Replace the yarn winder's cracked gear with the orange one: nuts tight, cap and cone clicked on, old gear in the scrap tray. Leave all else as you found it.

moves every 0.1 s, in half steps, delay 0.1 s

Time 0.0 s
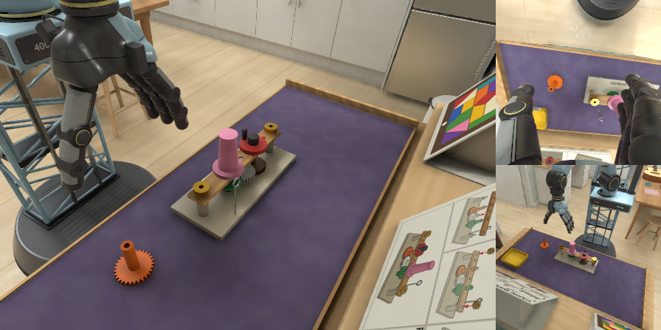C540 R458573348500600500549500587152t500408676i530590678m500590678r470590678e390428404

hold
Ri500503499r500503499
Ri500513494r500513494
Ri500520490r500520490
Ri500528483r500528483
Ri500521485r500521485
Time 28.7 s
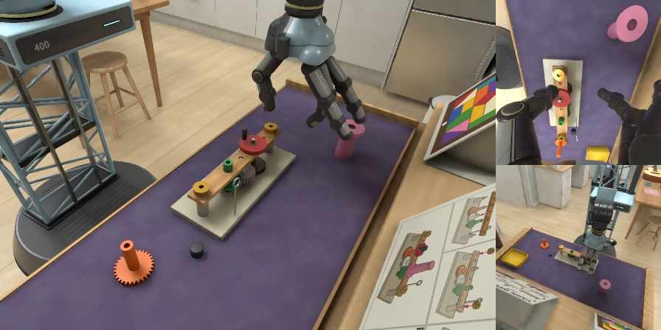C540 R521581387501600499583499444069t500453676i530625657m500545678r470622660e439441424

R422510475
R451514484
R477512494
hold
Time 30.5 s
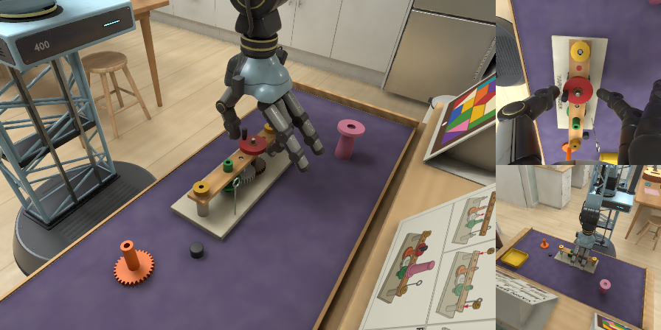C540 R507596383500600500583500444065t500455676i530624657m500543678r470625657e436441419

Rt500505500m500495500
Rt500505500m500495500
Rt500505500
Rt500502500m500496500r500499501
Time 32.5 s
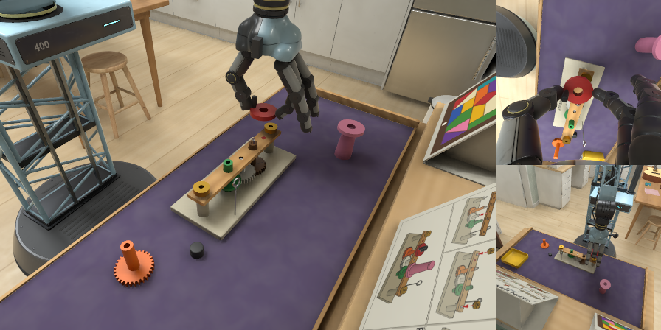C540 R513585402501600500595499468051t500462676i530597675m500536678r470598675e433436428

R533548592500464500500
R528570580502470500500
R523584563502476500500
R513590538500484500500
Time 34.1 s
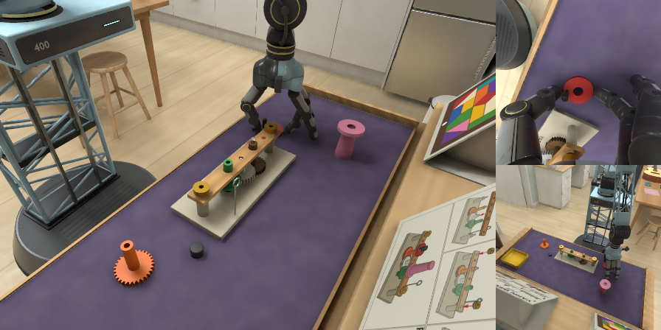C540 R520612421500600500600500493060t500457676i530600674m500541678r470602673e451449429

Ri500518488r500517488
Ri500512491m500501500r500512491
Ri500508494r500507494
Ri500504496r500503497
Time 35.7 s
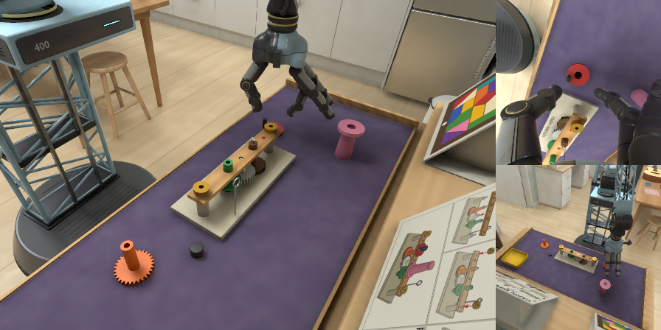C540 R519595416501600500597499476051t500461676i530624658m500536678r470624657e442441432

R494470467502536500500t500505500m500496500
R494472465500536500500t500503499i500499500m500495499r500499501
R496474464500538500500t500501500i500500499m500499500r500500499
R496478466500538500500t500501500i500501499m500499500r500500499
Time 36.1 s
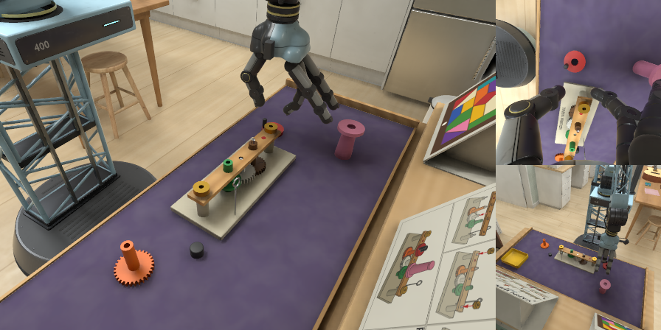C540 R518589409501600500587500451044t500465676i530623658m500532678r470624658e439438432

R494480467500536500500t500504500i500499501m500495499r500498502
R494480467500536502500t500501500i500501500m500499500r500501499
R494482467500538502500t500501500
R494486468500536500500r500501499
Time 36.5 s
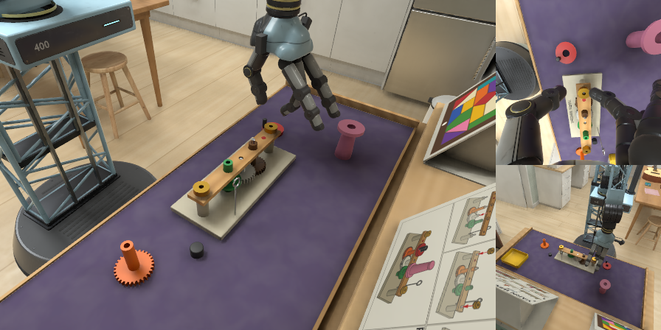C540 R517586402500600500571500430040t500466676i530625657m500530678r470624657e438437433

R495494470500532500500
R498504476500526500500m500501500
R500508486500514500500
hold
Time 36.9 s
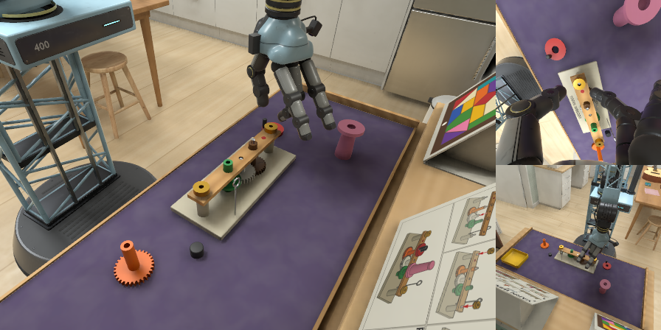C540 R517586398500600501557500418041t500466676i530625657m500531678r470625657e439438433

R498498498
hold
hold
hold
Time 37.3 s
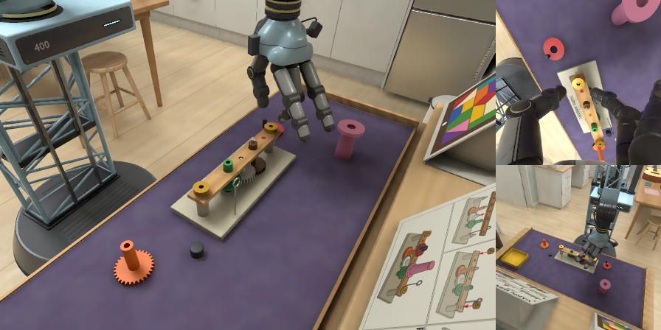C540 R516585397500600500557500418042t500466676i530625657m500532678r470625657e438438433

R500512500m500499500
R500526500500502500500t500506499i500498502m500491498r500497503
R500540500t500501500i500499500m500499500r500500501
R500544500t500505499i500499501m500493498r500499501
R500536500t500499500i500501499m500503501r500501499
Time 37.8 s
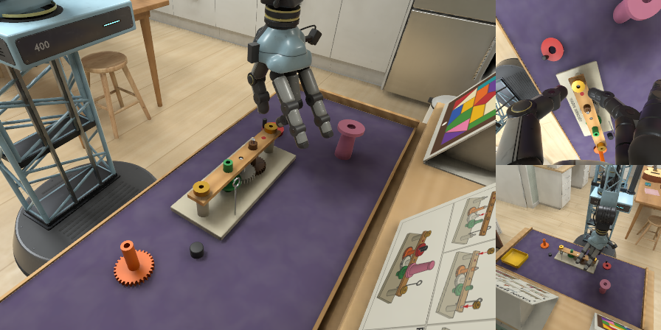C540 R516590397500600500556500417034t500469675i530624658m500527677r470624658e441440432

R500522500i500504496r500501499
R500510500i500503497r500504496
Rt500499501
Ri500504497
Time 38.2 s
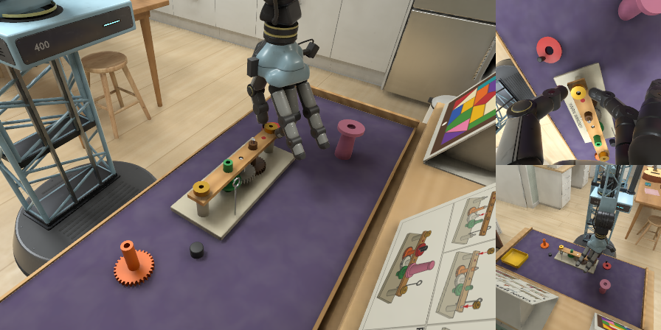C540 R516596397500600500556500417037t500469675i530622659m500529678r470622659e444442430

Rt500501500i500502498m500498500r500502498
Rt500504500i500502498m500495500
Rt500505500
Rt500505500m500495500
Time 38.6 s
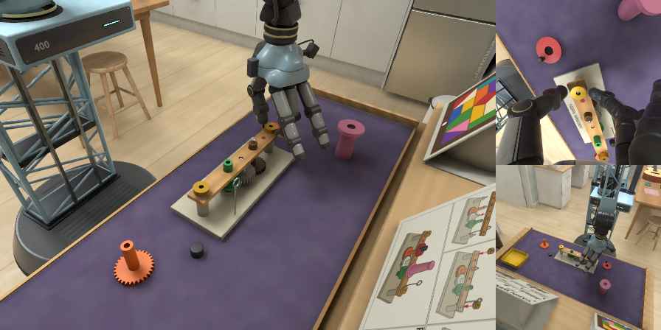C540 R517596397500600500556500417035t500469676i530624657m500528678r470621660e444442430

Rt500505500m500495500
Rt500505500
Rt500505498i500498501m500492497
Rt500512495i500494505m500481492r500499501
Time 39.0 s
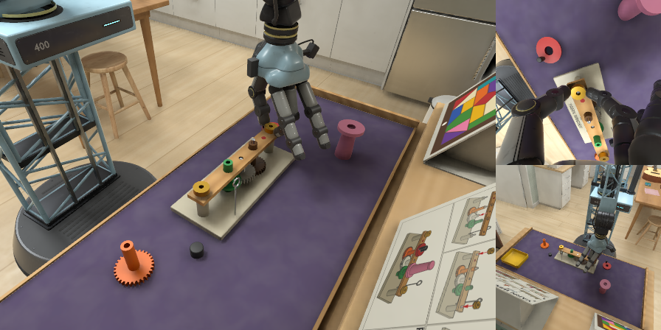C540 R517596397500600500556500417025t500475676i530624657m500523678r470621660e444442430

Rt500519492i500493506m500470486r500495504
Ri500492506r500492506
Rt500519493i500492506m500470487r500492506
Ri500492506r500492506
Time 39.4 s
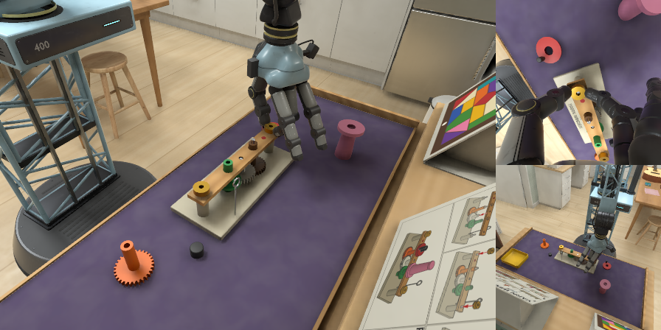C540 R517596397500600500556500417022t500476675i530616664m500521677r470615665e444442430

Ri500492505r500492505
Ri500492505r500494504
Ri500492505
Ri500492505r500496502
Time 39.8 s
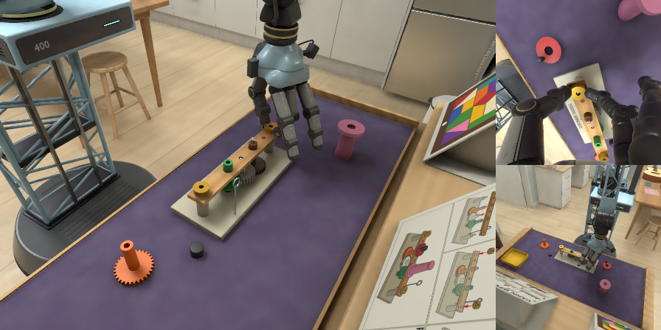C540 R517596397500600500556500417022t500476675i530605671m500521677r470606671e444442430

Ri500492504r500497502
R498498500
R498496500i500495502r500497501
Ri500496502r500499500
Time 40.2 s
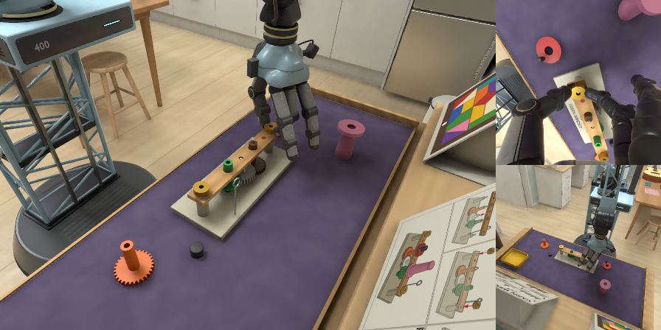C540 R516596397500600500556500417022t500476675i530597675m500521677r470602674e444442430

hold
Rr500497501
hold
R500498500498484500500r500496502e494498489
R500496498498458500500r500495502
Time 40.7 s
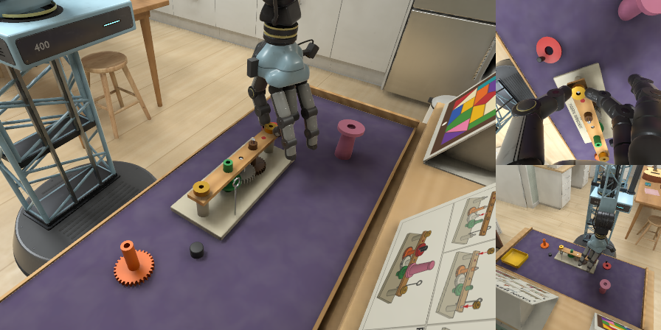C540 R516596397500600500559500420022t500476675i530594677m500521677r470599675e443442430

R498496498500438500500
R498496498500432500500
R500496500500446500500
R500496500500472500500
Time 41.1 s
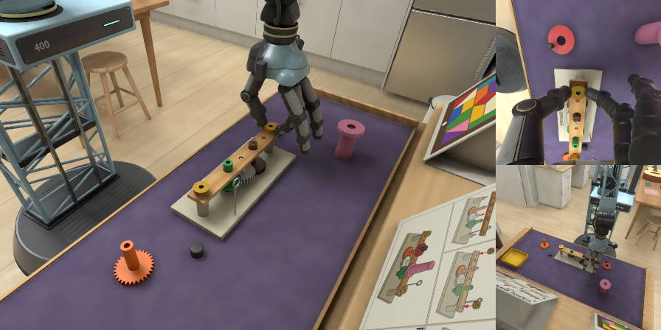C540 R516595397500600500587500451021t500476675i530594677m500521678r470595676e441442424

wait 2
R500498500500500500500
hold
R500498500500476500500t500516494m500474489
R500498500500436500500t500514495m500477490
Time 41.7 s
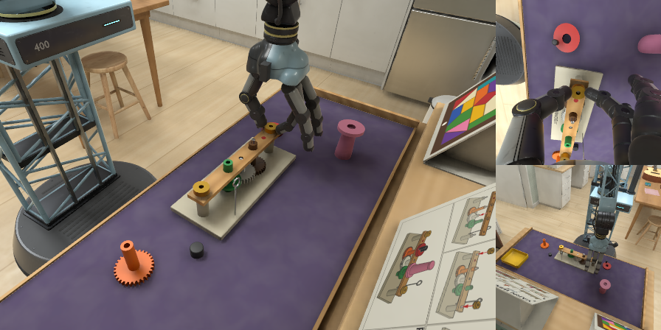C540 R516595397500600500590500456021t500476675i530594677m500521677r470594676e440442423

R500498498500406498500t500513495m500479491
R500498498500396498500t500512496m500480492
R500498498500394500500t500511496m500481493
R500498498498394500500m500482493
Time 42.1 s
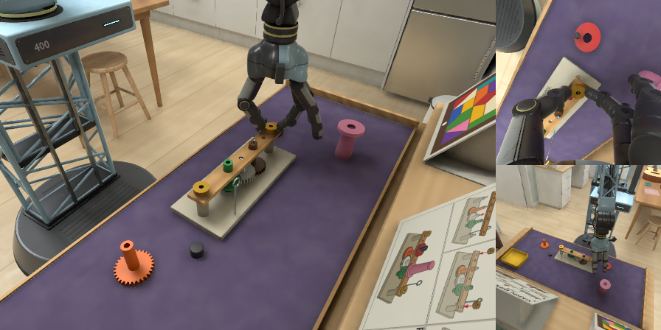C540 R516595397500600500598500519022t500476675i530594677m500521678r470594676e437443415

R500500498500394500500
R500500500500394500500t500510496
R500500498500394500500t500510497m500483494
R500498498500394500500
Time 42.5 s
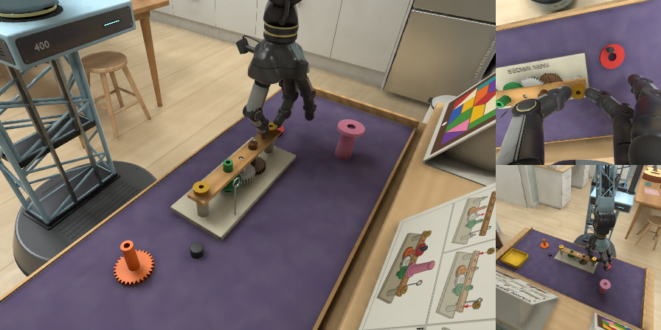C540 R516595397500600500558500582022t500476675i530594677m500521678r470594676e433446405

R500500498500396500500t500505498m500491497
R500500498500398500500t500500499m500499500
R500500500500436500500t500499500m500500499
R500500500500514500500t500499500m500500499
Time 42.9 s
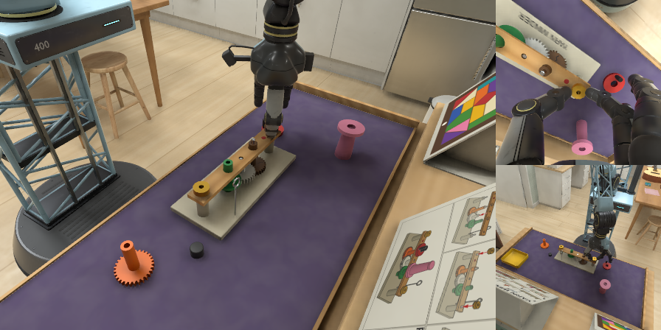C540 R516595397500600500489500599024t500476675i530594677m500523678r470594676e429449397

R500500500500578500500t500499500m500500499
R500498502500604500500t500498500
R500500500502606500500t500497500m500501500
R500500500502606498500t500497500
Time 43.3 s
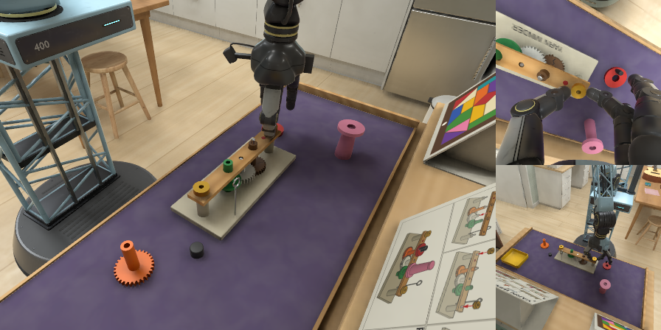C540 R516595397500600500539500592027t500474675i530594677m500524678r470594676e433446405

R498500500500606500500t500499500
R498498500500606500500i500504498m500501500r500504498
R500498500500604500500i500516491m500502500r500515492
R500498500500604500500t500499500i500523487r500520489
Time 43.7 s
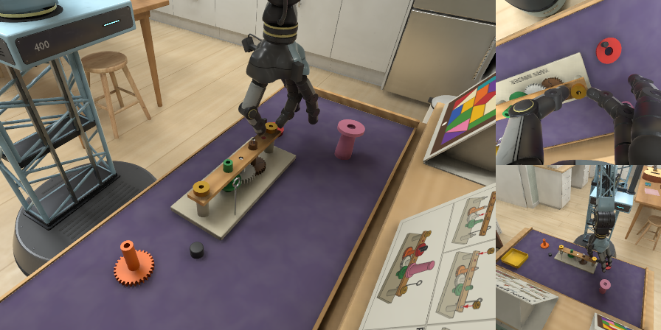C540 R516595397500600500592500539030t500472675i530596676m500526678r470596675e436443415

R500500502500604500500t500499501i500520488r500520488
R500500502500604500500i500514489r500515489
R500500500500604500500i500507494r500510492
R500500500502604500500i500506495
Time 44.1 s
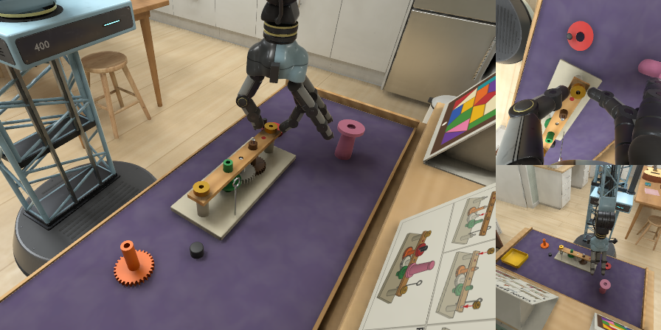C540 R516595397500600500597500475032t500471676i530618663m500527678r470619662e440442422

R500500500502604500500r500505496
R500500500500604500500e517500538
R500500500500604500500
R500500502500604500500r500502498
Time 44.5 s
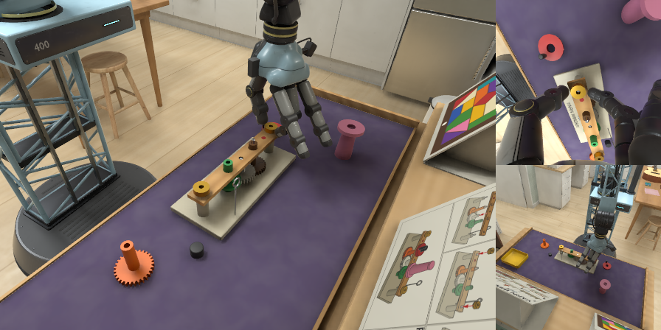C540 R516595397500600500554500416033t500471676i530624657m500527678r470623659e443442430

R500500500500604500500
R500500502500604500500r500502498
R500500500500604500500t500504500m500497500
R500500500500604500500t500505500m500496500
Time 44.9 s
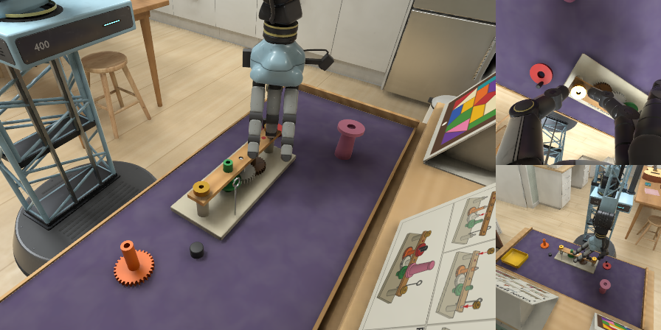C540 R516595397500600500481500402033t500471676i530624657m500527678r470622659e447443439

R500500500500566500500m500496500
R500500500500488500500
R498500500500424500500t500505498i500498502m500492497r500500499
R500500498498396500500t500509497i500494505m500485495r500496503
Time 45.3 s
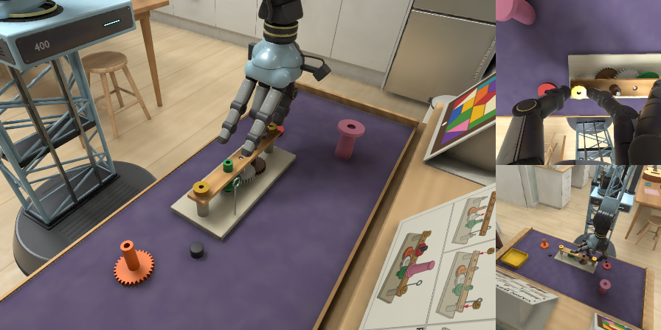C540 R516595397500600500451500413026t500475676i530624657m500525678r470622660e449443442

R500500500498392500500t500511496i500491508m500484494r500493506
R500498500500394500500t500511496i500492507m500484494r500494505
R500498498500396500500i500492506m500484495r500495503
R500498500500396500500i500492505r500495503
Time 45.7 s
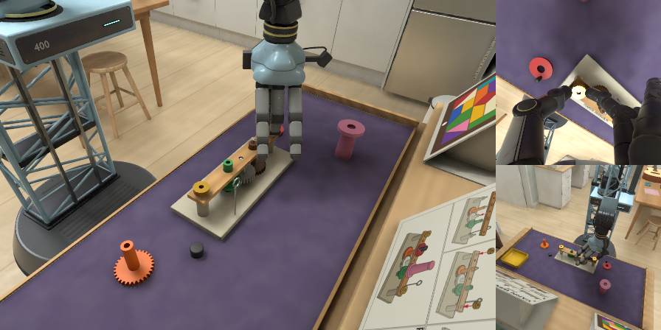C540 R516595397500600500525500403022t500477675i530616665m500522677r470613667e445442433

R500498500500394500500i500495504
R500500500500394500500
R500500500500396500500
R500500500500396500500
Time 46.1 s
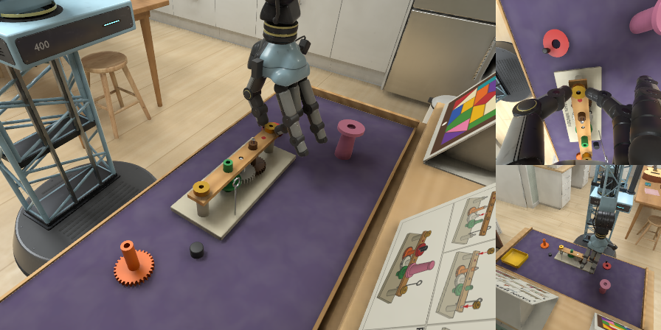C540 R516595397500600500579500439022t500477675i530607671m500522677r470603673e442442427

R500500498500396500500i500499500r500505497
R500500498500396500500
R500500500500396500500i500497501
R500500500500396500500i500494503
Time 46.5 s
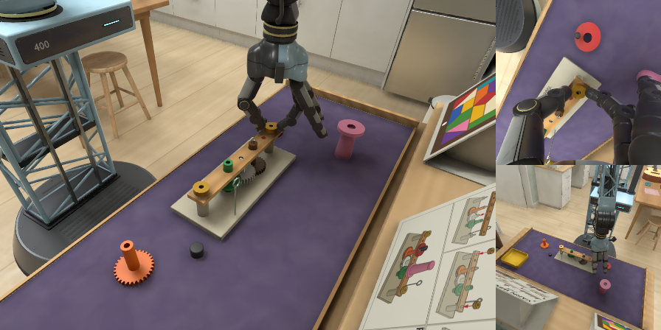C540 R516595397500600500598500518022t500477675i530607671m500522677r470606671e437443415

R500500500500394500500i500493504
R500500500500394500500i500493504
R500500500500396500500e478516447
R500500500500396500500t500510497i500497501
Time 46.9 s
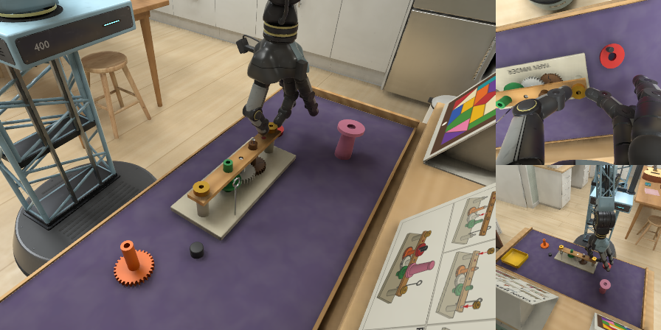C540 R516595397500600500559500581022t500477675i530599675m500522677r470608671e433446406

R500500500500396500500t500505499i500500499m500493498
R500500500500396500500t500499500i500502499m500499500
R500500500500414500500i500503499m500501500
R500502500500454500500
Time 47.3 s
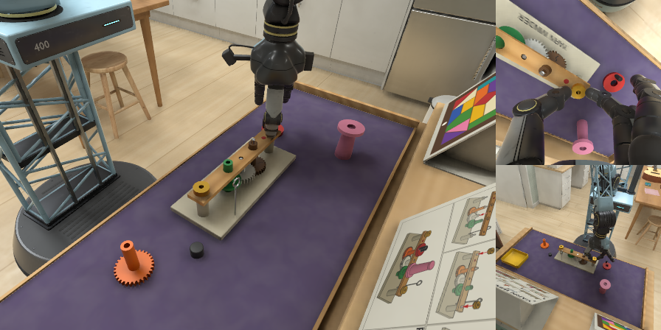C540 R516595397500600500497500600024t500476676i530598675m500523678r470608670e430448398

R500500500500486500500t500499500m500501500
Rm500501500
Rt500498500m500502500
R500502500500520500500t500498499
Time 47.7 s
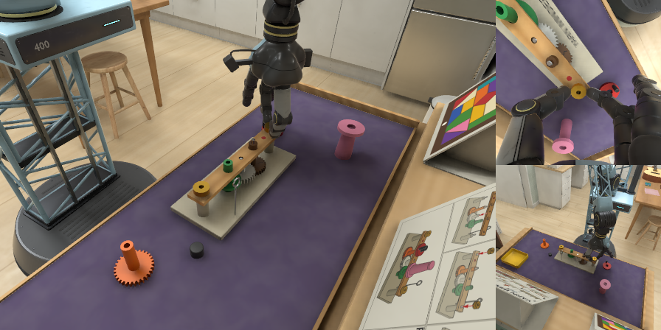C540 R516595397500600500476500597028t500474676i530600674m500525678r470608670e429450395

R500502500500556500500
R500500500500588500500t500498500i500511493r500508495
R500498500500602500500i500515490r500511492
R500500500500604500500i500519487r500509493
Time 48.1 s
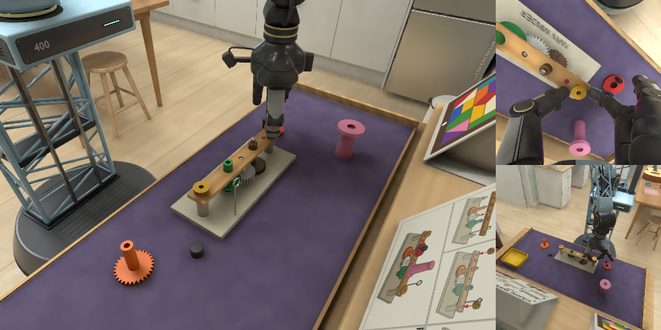C540 R516595397500600500511500599030t500472675i530602673m500526678r470609670e431448400

R500500500500604500500i500514490r500506495
R500498500500606500500i500510493m500501500r500505496
R498498500500606500500i500505496
R500500500500604500500i500502498r500505496
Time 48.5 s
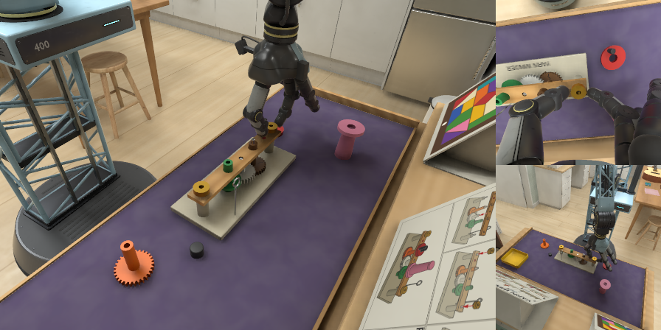C540 R516595397500600500576500565031t500472675i530622659m500526678r470616664e435445410

R500500500500604500500i500501499r500505495
R500500500500604500500r500505496
R500500502500604500500i500503497
R500500502500604500500
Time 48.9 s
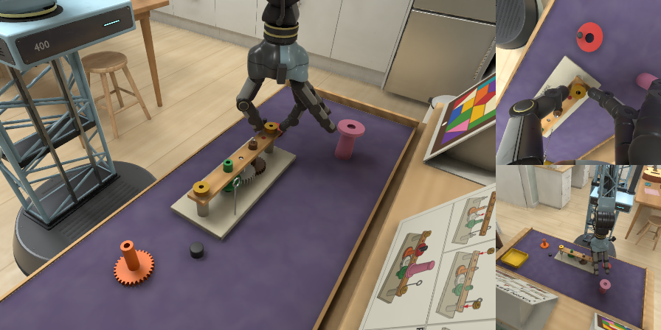C540 R516595397500600500600500495032t500472675i530623659m500527678r470620661e439443419

R500500500500604500500r500504496
R500498500500604500500
R500498500500604500500
R500500500500604500500r500504496
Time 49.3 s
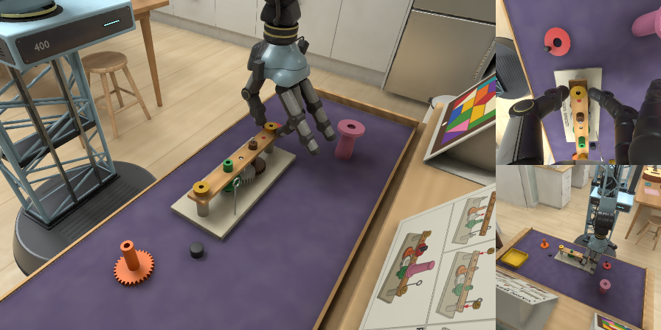C540 R516595397500600500563500422032t500472675i530623659m500527678r470622660e444442431

R500500500500604500500r500503497
R500500500500604500500
R500500502500604500500
R500500502500604500500t500502501i500502498m500496500
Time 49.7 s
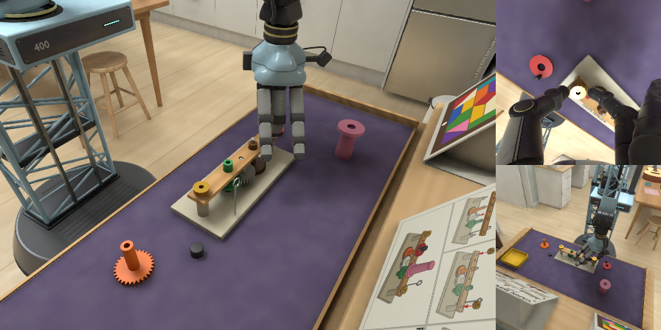C540 R516595397500600500502500400032t500472675i530622659m500527678r470621660e447443437

R500500500500604500500t500504501m500495500
R500500500500572500500t500504500m500495500
R500502500498496500500t500502499m500496499e497500494
R500500500498428500500t500505498i500499500m500490497r500501499
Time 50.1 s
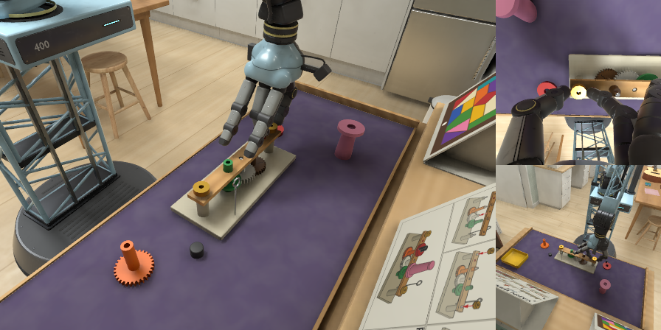C540 R516595397500600500439501421027t500474676i530622660m500525678r470621661e450444446

R500500498500398500500t500509497i500496503m500484494r500497503
R500498500500392500500t500510497i500493505m500484494r500493505
R500498500500394500500t500511496i500494504m500483494r500493506
R500498500500394500500i500497502r500492505
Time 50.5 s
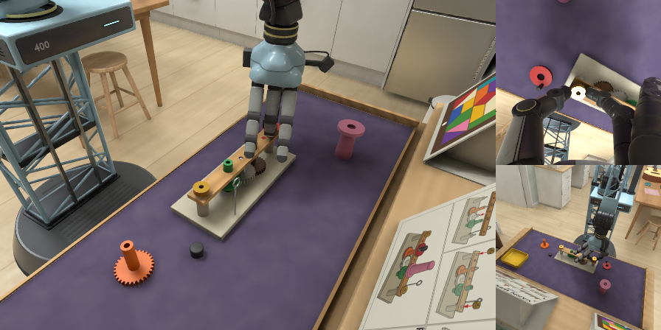C540 R516595397500600500504500400023t500476675i530611668m500522677r470615665e446442435

R500498500500396500500i500499500r500492505
R500498500500396500500r500492505
R500498500500396500500r500492505
R500500500500394500500i500504497r500492504
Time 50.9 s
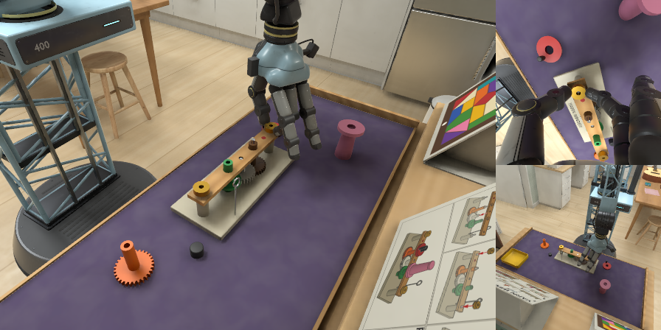C540 R516595397500600500564500424022t500476675i530604673m500522678r470607670e443442429

R500500498500394500500
R500498498500396500500r500496502
R500498500500396500500r500495502
R500500500500396500500
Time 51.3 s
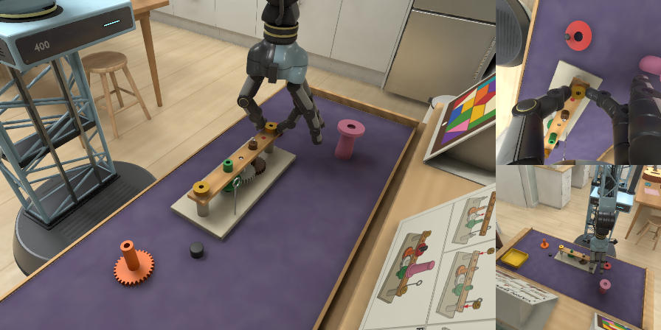C540 R516595397500600500599500489022t500476675i530602674m500522678r470599674e439443420

R500500498500396500500
R500500498500396500500
R500500500500396500500
R500500500500396500500
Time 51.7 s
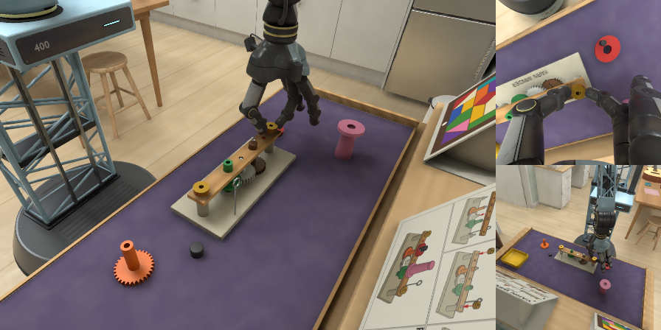C540 R516595397500600500580500560022t500476675i530602674m500522678r470595676e435444411

R500500498500394500500
R500500498500394500500t500505498i500503498m500492497
R500500498500396500500t500499500i500501500m500499500e478522445
R500500500500428500500m500501500
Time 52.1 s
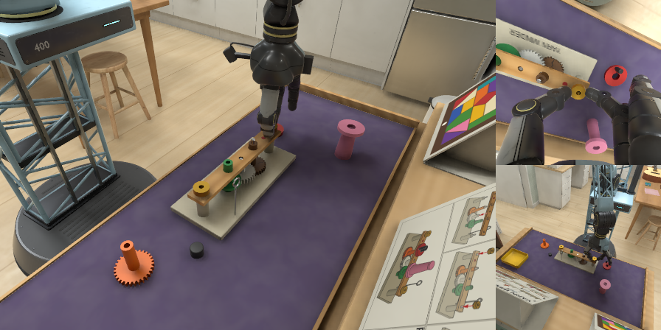C540 R516595397500600500517500598023t500476675i530602674m500522678r470595676e431447401

R500500500500504500500t500499500
R500500500500572500500t500499500
R500500502500602500500t500498500m500500499r500502499
R500500500500606500500t500497500i500504498m500502499r500506497
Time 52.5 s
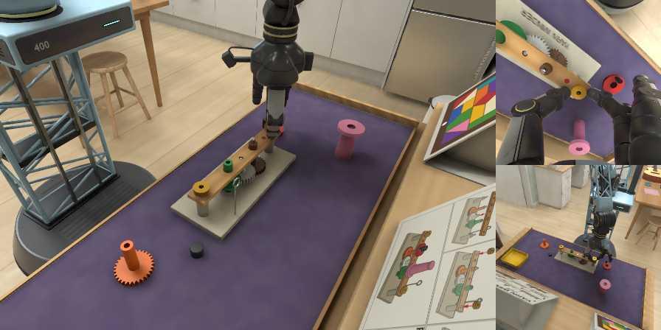C540 R516595397500600500510500600027t500474675i530602674m500524678r470595676e430448400

R500500500500606500500t500497500
R500498502502606500500t500499500m500502500
R498500500502606500500i500509494r500511494
R500498498500604500500t500500501i500512492m500501501r500517490
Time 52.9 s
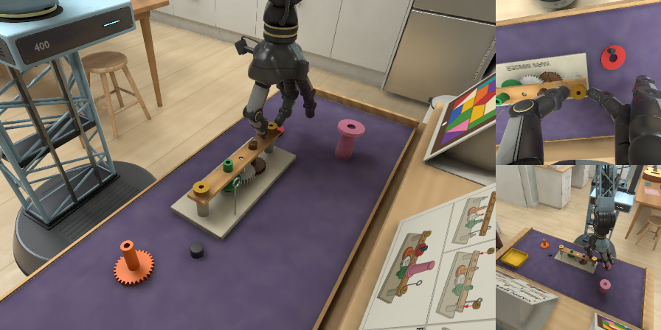C540 R516595397500600500582500558031t500472675i530605673m500526677r470600673e435444412

R500498500500604500500i500516488r500518488
R500500502500604500500t500499500i500510492r500514490
R498500500500604500500i500509493r500509493
R500500500500604500500i500505495r500505496
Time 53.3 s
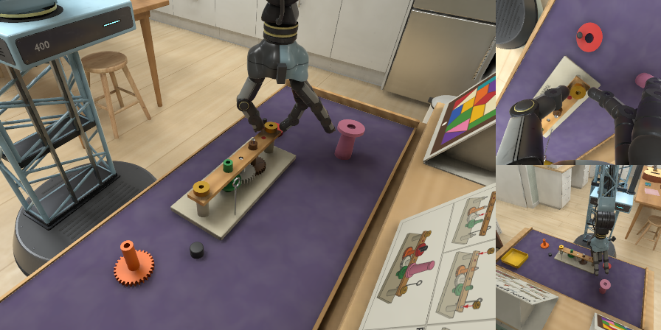C540 R516595397500600500599500486033t500471676i530620661m500527678r470621660e439442421

R500500502500604500500i500504496r500502498
R500500500500604500500i500504497
R500500500500604500500
R500500500500604500500i500504497r500503497
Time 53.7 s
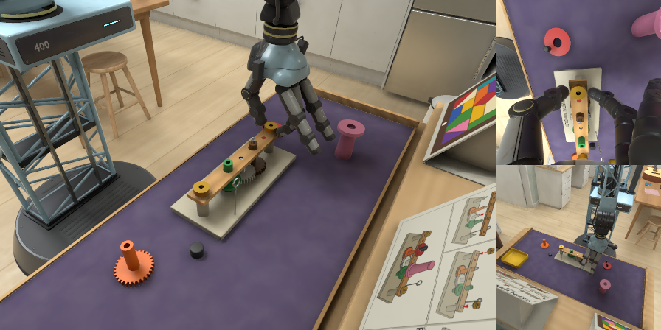C540 R516595397500600500570500428033t500471676i530621660m500527678r470623659e442442428

R500500502500604500500
R500500502500604500500
R500500500500604500500
R500500500500604500500t500503500m500496500r500503498
